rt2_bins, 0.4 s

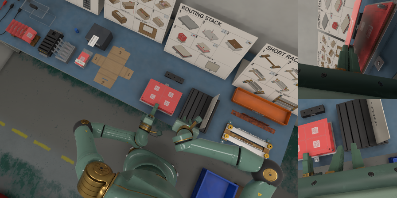R 457 25 173, 55 2 -83, 4 -100 0, 17. L 465 194 68, 100 4 -8, -8 -1 -100, 1. Base. Camera 290 151 1101, 18 9 -98, 49 -87 0

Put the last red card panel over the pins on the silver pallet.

0 128 128 127 129 129 128 215 128 128 122 128 128 128 255 128 128 128
